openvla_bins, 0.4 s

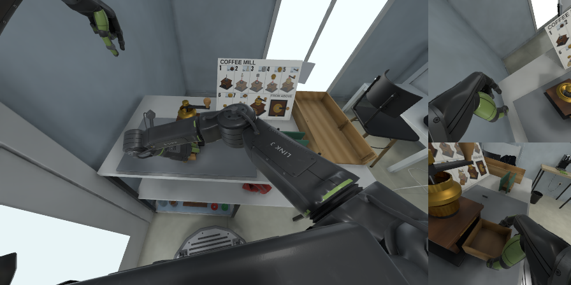R -123 34 609, 0 25 97, 100 0 0, 82, tips 15 0 124, 24 97 125, 6 97 125, -10 42 56, -22 42 51. L -300 -295 446, 0 63 78, 0 78 -63, 19, tips 15 -23 124, 15 -71 125, 6 -44 74, -10 -40 66, -21 -39 60. Base. Camera 561, 0 -62 -78

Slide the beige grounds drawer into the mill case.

129 124 132 127 123 122 179 128 128 128 128 128 128 128 128 128 128 128 128 128 128 128 128 128 128 128 128 128 49 128 128 128 128 128 128 128 128 128 128 128 128 128 128 128 128 128 128
